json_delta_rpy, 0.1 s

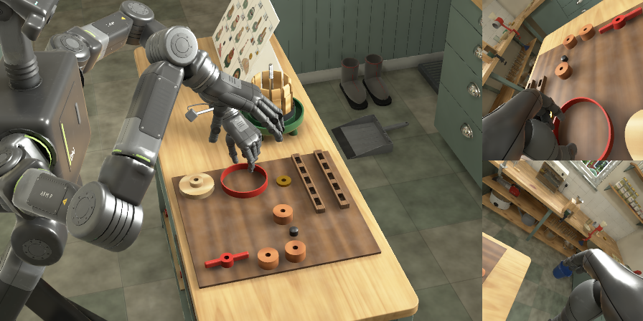R 457 -205 514, 7 -5 -100, 99 9 7, 96, tips 15 -12 123, 21 106 124, 4 106 125, -13 107 122, -28 104 102. L 420 271 65, 2 3 -100, -73 69 0, 25, tips 15 -19 125, 15 -75 126, 7 -44 74, -10 -41 66, -21 -39 60. Base. Camera 524 -1361 1357, -5 79 -62, 100 4 -4

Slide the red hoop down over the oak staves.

{"left": {"position": {"x": -0.8, "y": -2.5, "z": -5.7}, "rotation": {"roll": -0.4, "pitch": 0.6, "yaw": -0.2}}}
